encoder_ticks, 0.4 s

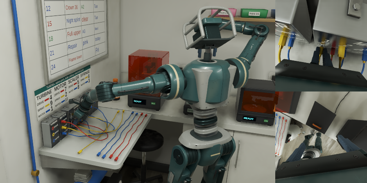R joints -12 133 44 109 139 -96 44, 333 -251 428, 0 0 -100, 0 -100 0, 110. L joints 43 86 -67 89 57 -50 67, 426 619 49, 34 37 -86, 74 -68 0, 12. Torso joints 500. Base. Camera -1064 913 773, 85 -41 -33, -42 -91 2
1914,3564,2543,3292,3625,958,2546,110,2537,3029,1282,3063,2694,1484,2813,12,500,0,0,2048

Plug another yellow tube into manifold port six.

1911,3568,2544,3290,3626,960,2545,110,2542,3013,1287,3028,2699,1488,2790,0,500,0,0,2048
